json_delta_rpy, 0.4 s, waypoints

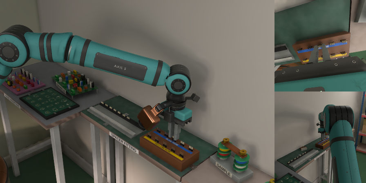R 1013 -5 64, 0 0 -100, 75 -66 0, 14. Base. Camera 959 -1019 764, -7 88 -46, 100 8 1

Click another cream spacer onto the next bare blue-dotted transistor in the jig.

{"arm": {"position": {"x": 0.0, "y": 1.0, "z": -8.6}, "grip": 0.07}}
